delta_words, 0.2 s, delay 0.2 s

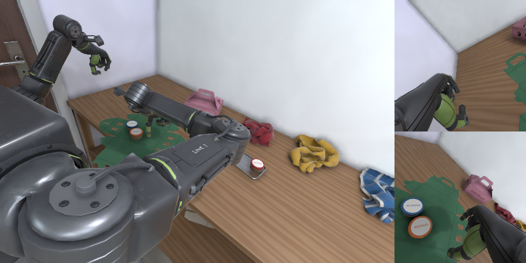R -102 475 605, 0 100 0, 46 0 89, 49, tips 15 3 125, 15 90 126, 6 44 74, -10 40 66, -21 39 59. L -379 369 834, 0 100 2, -27 2 -96, 18, tips 17 -24 106, 17 -70 108, 6 -44 75, -10 -40 66, -21 -39 59. Base. Camera 540, 8 61 79, 99 -12 0

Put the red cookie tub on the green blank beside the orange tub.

R right 97 up 3 near 22 cw 9 open 1t500500500i500500500m500500499r500500500l500500500 L left 1 open 1t500500500i500500500m500500500r501500500l501500500 B500500500
